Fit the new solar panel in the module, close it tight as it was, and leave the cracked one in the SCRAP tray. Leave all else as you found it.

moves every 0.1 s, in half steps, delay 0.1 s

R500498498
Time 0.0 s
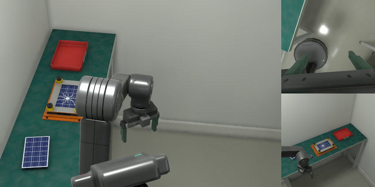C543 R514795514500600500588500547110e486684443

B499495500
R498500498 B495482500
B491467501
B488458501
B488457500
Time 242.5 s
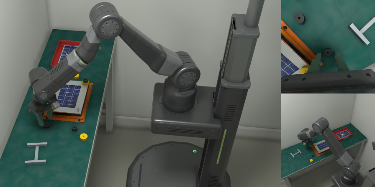C543 R418838568499600500440500420038e483713572

R504530500
R502528502
R502518502498500500500
R502506502
hold
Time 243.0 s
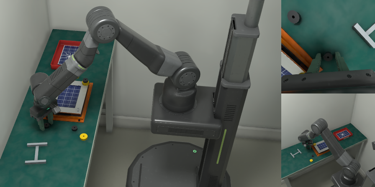C543 R418845568500600499439499420038e480716572

hold
R502500500500500500479
hold
hold
hold
hold
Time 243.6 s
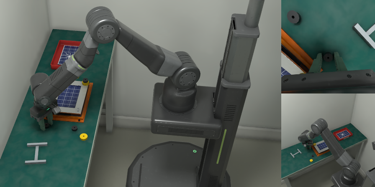C543 R418845568500600499439499420024e480717572

hold
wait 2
R502476512500494500504
R502450526502486500500
R504432546500474500500
R507430562500462500500
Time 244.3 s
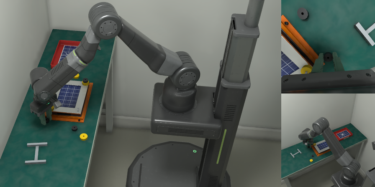C543 R418838572500600500446500416024e482713574

R507452570500458500500
R507480568500458500500
R505502552500468500500
R504510532502482500500
R502508514502492500500
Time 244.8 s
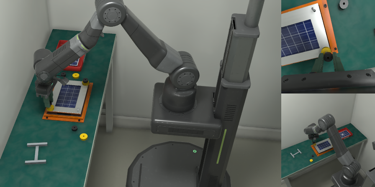C543 R419831588500600499477499403024e486707584

R502502504
hold
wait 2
R502502500
R502504500
R502506500
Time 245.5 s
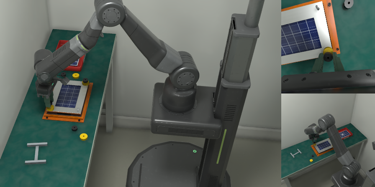C543 R419832589500600500479500402024e485708584

R502508500
R502508500
R502506500
hold
hold
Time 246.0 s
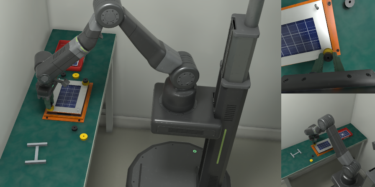C543 R420834588500600500479500402024e484709584

R500498500
hold
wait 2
R502498502498548500500
R502498502498598500500
R502498500500616500500
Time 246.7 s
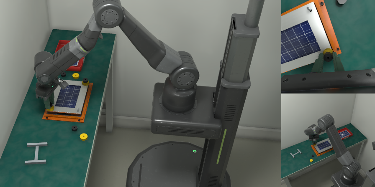C543 R419834589500600500455500411024e484709584

R502498500500618500500
R502498502500620500500
R502498502500620500500
R502498502500618500500
R502498502500618500500
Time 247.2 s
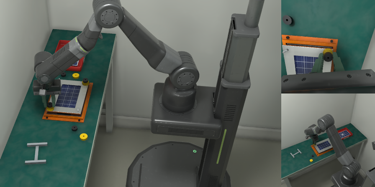C543 R419834588500600500400500502024e484709584

R502498502500618500500
R502498502500618500500
R504498502500618500500
R504498502500618500500
R502498502500618500500
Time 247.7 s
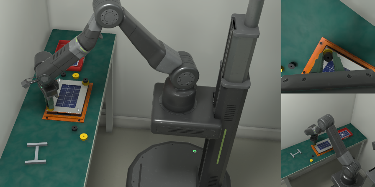C543 R419834588500600500458500591024e484709584

R502498502500618500500
R502498500500620500500
R502498500500620500500
R502498500500618500500
R502498500500618500500
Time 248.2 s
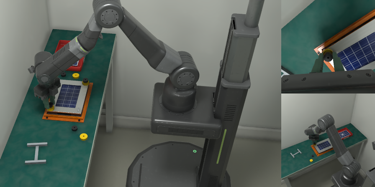C543 R419834589500600500564500577024e484709584

R502498500500618500500
R502498500500618500500
R502498500500618500500
R502498500500618500500
R500498500500618500500
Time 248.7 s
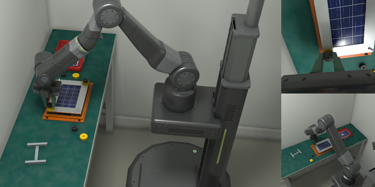C543 R420834589500600500597500476024e484709584

R500498500500612500510
R502498500500580500500
R502498500500544500500
R502498500500520500500
hold
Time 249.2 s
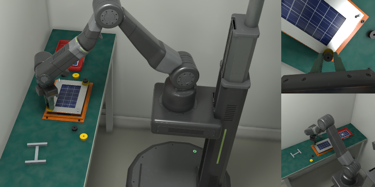C543 R419834589500600500555500417034e484709584

hold
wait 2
R502500500500450500500
R502500500500400502500
R502498500498382502500
R502498502500382500500
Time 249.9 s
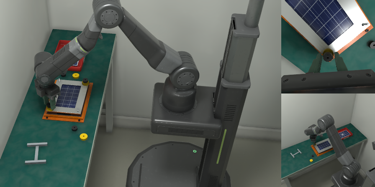C543 R419835588500600500581500442034e484709584

R500498502500382500500
R500498500500382500500
R502498500500382500500
R502498500500382500500
R502498500500382500500
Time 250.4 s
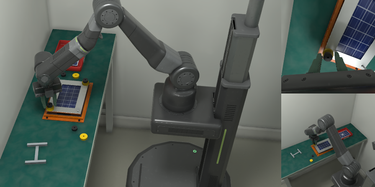C543 R419834589500600500588500548034e484709584

R502500502500382500500
R502500502500380500500
R502498500500380500500
R502498500500382500500
R502498500500382500500
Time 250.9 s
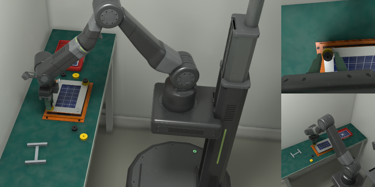C543 R419835589500600500494500600034e484709584

R500498502500382500500
R500498502500382502500
R502500500500382502500
R502498500500382500500
R502498500500382500500
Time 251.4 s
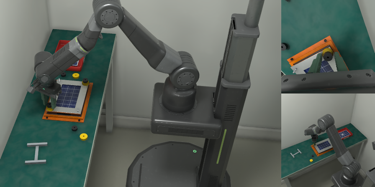C543 R419835589500600500408500538034e484709584

R502498502500382500500
R502498500500382500500
R500498500500382502500
R502500500500382502500
R502500502500388500483
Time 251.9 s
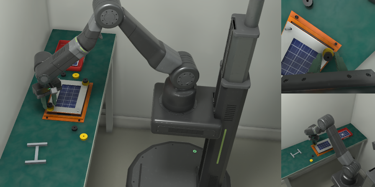C543 R419834588500600500425500433034e484709584

R502498500500420500500
R502498500500456500500
R502498500500482500500
hold
hold
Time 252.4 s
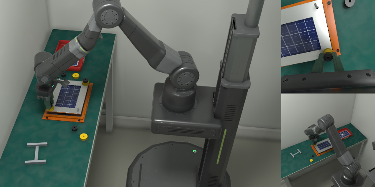C543 R419835588500600500479500402023e484709584

R502498502500500500500
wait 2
R502498502500550500500
R502498502500600500500
R502498500500616500500
R502498500500618500500
R502498500500618500500
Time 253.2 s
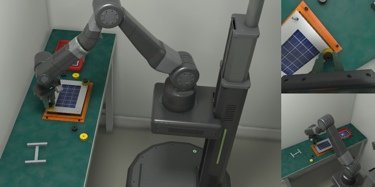C543 R419835589500600500428500430023e484709584

R502498500500618500500
R502498500500618500500
R502498502500618500500
R502498502500618500500
R502498500500618500500
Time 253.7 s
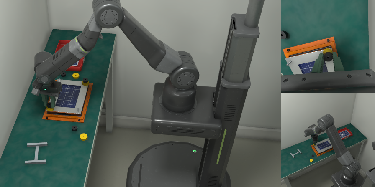C543 R419835589500600500406500534023e484709584

R502498500500620500500
R502498500500620500500
R502498500500618500500
R502498500500618500500
R502498500500618500500
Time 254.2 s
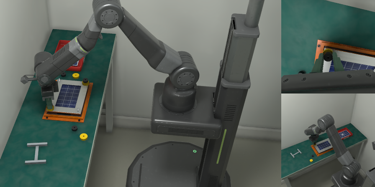C543 R419835589500600500490500600023e484709584

R502498500500618500500
R502498500500618500500
R502498500500618500500
R502498500500618500500
R502498500500620500500
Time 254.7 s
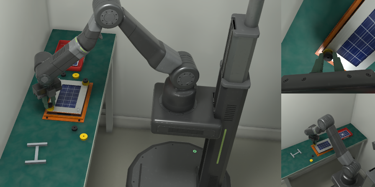C543 R419835589500600500585500552023e484709584

R502498500500620500500
R502498500500618500500
R502498500500618500500
R500498500500612500511
R500498500500580500500
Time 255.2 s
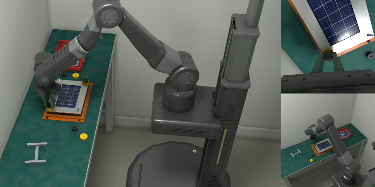C543 R419835589500600500584500445023e484709584

R502498500500544500500
R502498500500518500500
hold
hold
hold
hold
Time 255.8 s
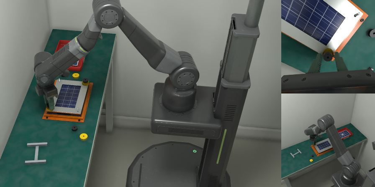C543 R419835588500600500555500416034e483709584

R502498502500450502500
R502498502500400502500
R502498500500384500500
R502500500500382500500
R502500500500382500500
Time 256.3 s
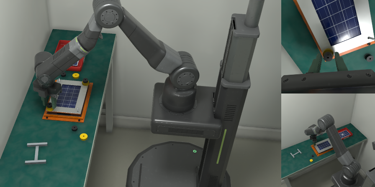C543 R419835588500600500596500472034e484709584

R502498502500382500500
R502498502500382500500
R502498500500382500500
R502498500500382500500
R500498500500382500500
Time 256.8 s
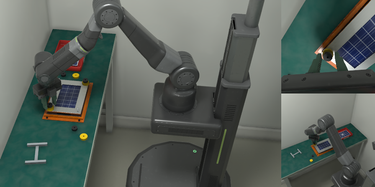C543 R419835589500600500567500574034e484709584

R500498502500382500500
R502500502500382500500
R502500500500382500500
R502498500500382500500
R502498500500382500500
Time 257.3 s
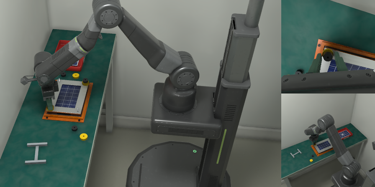C543 R419835589501600500462500593034e483709584

R502498502500382502500
R502498502500380502500
R502498500500380500500
R502498500500382500500
R502500500500382500500
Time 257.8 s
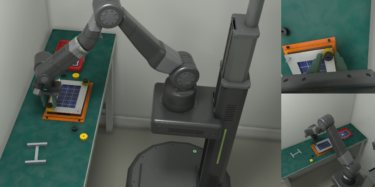C543 R419835589500600500400500505034e484709584

R502498502500382502500
R500498500500382502500
R502498500500382500500
R502500500500388500483
R502500502500420500500
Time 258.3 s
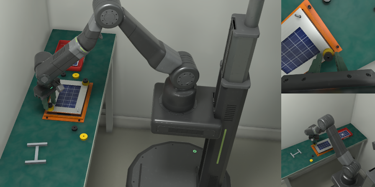C543 R419835589500600500451500413034e484709584

R502498502500456500500
R500498500500482500500
hold
hold
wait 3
R502498502500550502500
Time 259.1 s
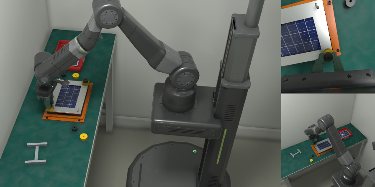C543 R419835589500600500479500402023e483709584

R502498502500600502500
R502498502500616500500
R502498502500618500500
R502498502500618500500
R502498502500618500500
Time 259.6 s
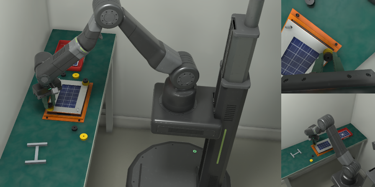C543 R419835588500600500415500448023e484709584

R502498502500618500500
R504498502500618500500
R504498502500618500500
R502498500500620500500
R502498500500620500500
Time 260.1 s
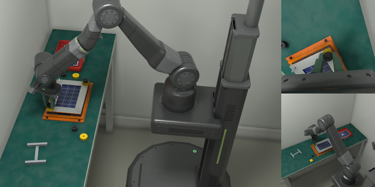C543 R419835589500600500416500554023e484709584

R502498500498618500500
R502498500498618500500
R502498502500618500500
R502498502500618500500
R502498500500618500500
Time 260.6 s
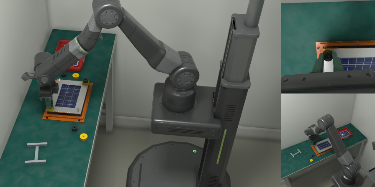C543 R419835589500600500513500599023e483709584

R502498500500618500500
R502498500500620500500
R502498502500620500500
R502498502500618500500
R502498502500618500500
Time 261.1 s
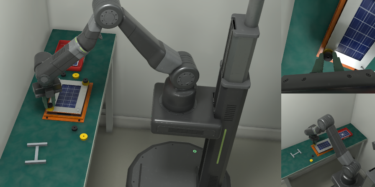C543 R419835589500600500595500531023e483709584

R502498500500618500500
R502498500500618502500
R502498500500612502511
R502498502500580500500
R502498502500544500500
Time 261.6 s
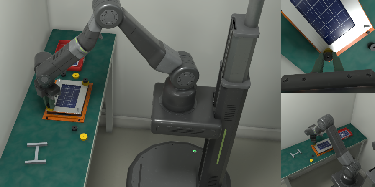C543 R419835589500600500571500429023e483709584

R502498502500520502500
hold
hold
hold
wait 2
R502498500500450500500
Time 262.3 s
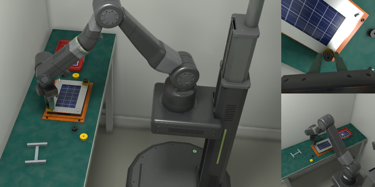C543 R419835589499600500554500416034e484709584

R502498500500400498500
R502498500500382500500
R500500500500382500500
R502498500500382500500
R502498500500382500500
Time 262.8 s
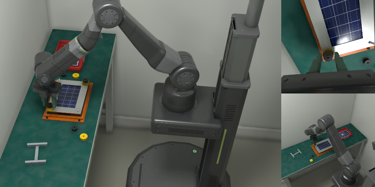C543 R419835589500600500598500482034e483709584

R502498502500382500500
R502500502500382500500
R502500500500382500500
R502498500500382500500
R502498500500380500500
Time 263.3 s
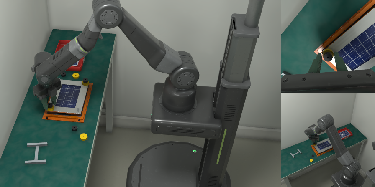C543 R419835589500600500559500581034e483709584

R502498502500380500500
R500498502500382500500
R500498500500382500500
R502500500500382500500
R502500500500382500500
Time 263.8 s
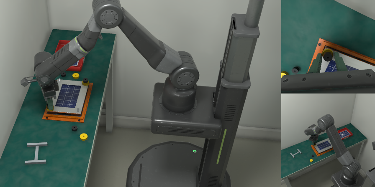C543 R419835589500600500452500588034e483709584

R502498500500382500500
R502498500500382500500
R502498500500382500500
R502498502500382500500
R502498502500382500500
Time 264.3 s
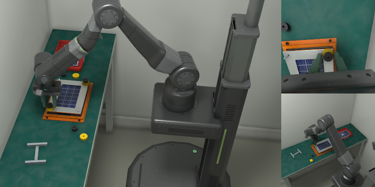C543 R419835588500600500400500495034e483709584

R502498500498382500500
R502498500498382500500
R502498502500388502484
R502500500500420502500
R500500500500456500500
